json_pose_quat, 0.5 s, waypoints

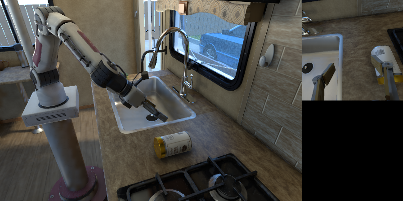R 501 -494 295, 70 2 -72, 9 -99 6, 104. Camera 272 -1088 713, 28 82 -49, 94 -33 -2
{"arm": {"position": [0.501, -0.494, 0.295], "rotation": [0.010, 0.926, 0.050, 0.375], "gripper": 0.104}}

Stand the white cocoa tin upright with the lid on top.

{"arm": {"position": [0.478, -0.603, 0.288], "rotation": [0.001, 0.927, 0.009, 0.375], "gripper": 0.116}}
